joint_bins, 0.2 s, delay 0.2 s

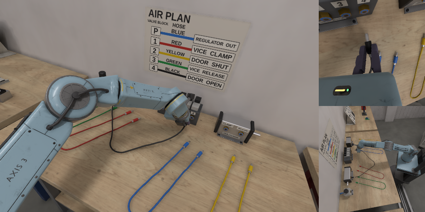R joints -34 62 -48 68 -116 -40 -36, 800 129 82, 56 -5 -83, 37 -88 30, 13. Torso joints 480. Base. Camera 325 -167 571, 56 57 -60, 75 -65 8

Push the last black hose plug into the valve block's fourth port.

130 131 128 124 128 128 129 0 128 128 128 128
